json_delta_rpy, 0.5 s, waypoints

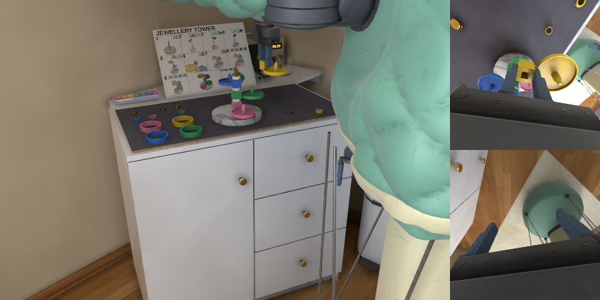R 442 -83 657, -14 10 -98, -56 -83 0, 110. L 778 150 995, 1 -1 -100, -92 -39 0, 27. Camera -634 472 1329, 90 -11 -42, -13 -99 -3

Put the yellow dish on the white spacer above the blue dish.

{"right": {"position": {"x": -0.7, "y": 0.4, "z": -1.0}, "rotation": {"roll": 0.1, "pitch": 0.1, "yaw": 0.1}}, "left": {"position": {"x": -18.7, "y": 58.1, "z": 46.7}, "rotation": {"roll": 0.2, "pitch": 0.4, "yaw": -44.0}, "grip": 0.18}}
